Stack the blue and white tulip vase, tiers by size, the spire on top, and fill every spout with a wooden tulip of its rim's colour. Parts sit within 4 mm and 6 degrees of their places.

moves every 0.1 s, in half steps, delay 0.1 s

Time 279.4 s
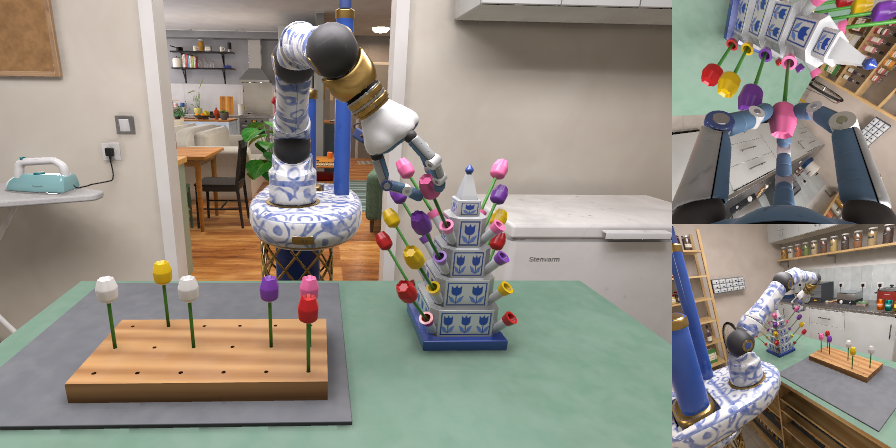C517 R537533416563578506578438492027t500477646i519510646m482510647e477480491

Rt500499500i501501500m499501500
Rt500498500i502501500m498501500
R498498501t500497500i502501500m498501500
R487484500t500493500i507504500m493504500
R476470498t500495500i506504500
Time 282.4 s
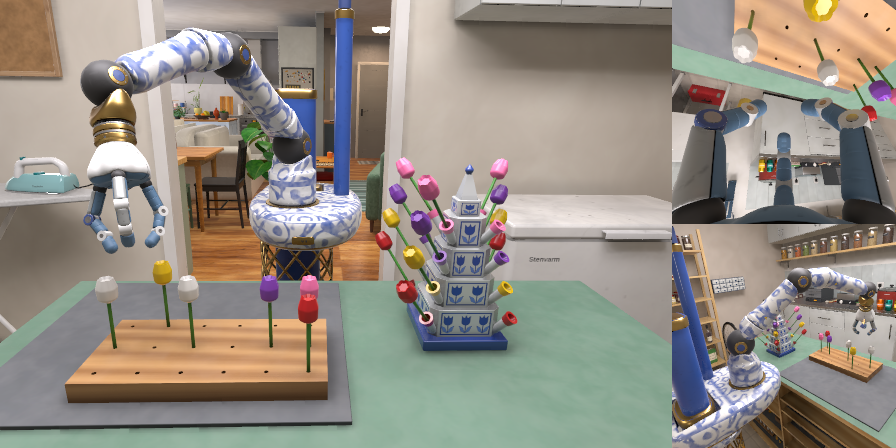C517 R420553403521590462596474491046t500469647i527515647m473515647e441477500

hold
hold
hold
B500502500
B500507500
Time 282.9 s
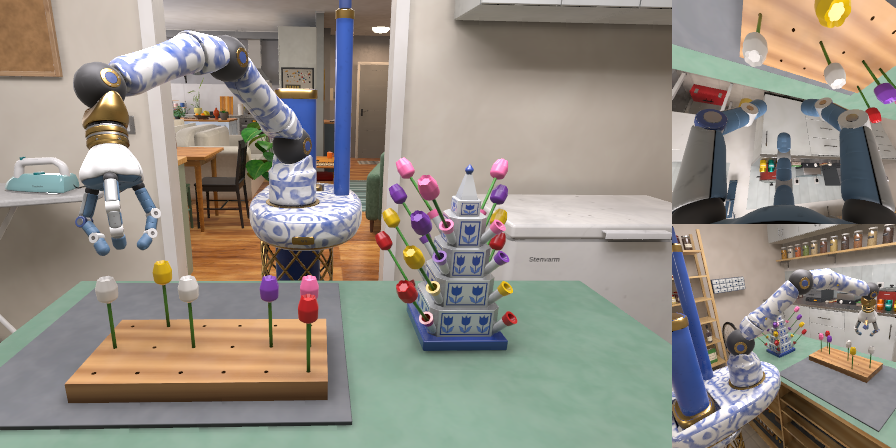C517 R418554403520590462596475491046t500469647i527515647m473515647e439479499

B500514500
B500522500
B500530500
B501537500
B501542500
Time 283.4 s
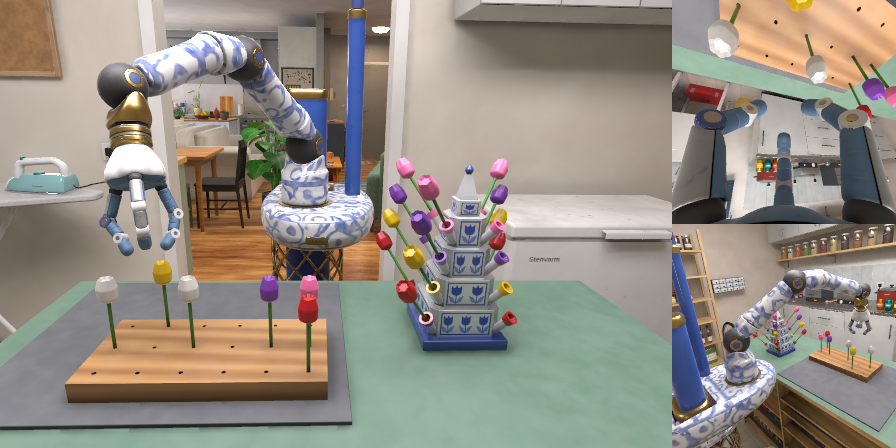C517 R430554403520590462596475491046t500469647i527515647m473515647e448479499

B501547500
B500551500
B500555500
B501557500
B501557500
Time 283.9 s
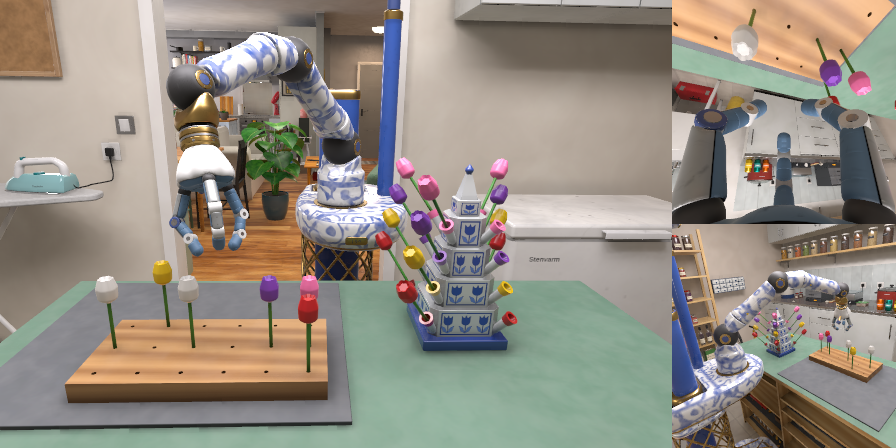C517 R457554403520590462596475491046t500469647i527515647m473515647e475479500

R499500498 B501557500
B500556500
B500554500
B501550500
B501546500
